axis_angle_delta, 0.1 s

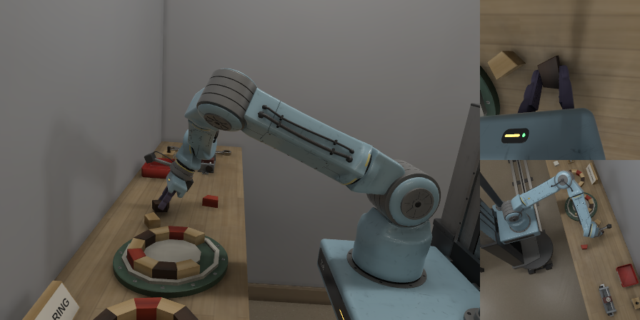R 601 -249 882, 50 11 -86, 23 -97 1, 27. Camera 426 729 1315, -3 -96 -29, -100 1 8

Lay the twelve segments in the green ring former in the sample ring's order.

position: -0.3 0.3 3.1; rotation: 0.09 -0.21 -0.97 1.5; gripper: 1.8
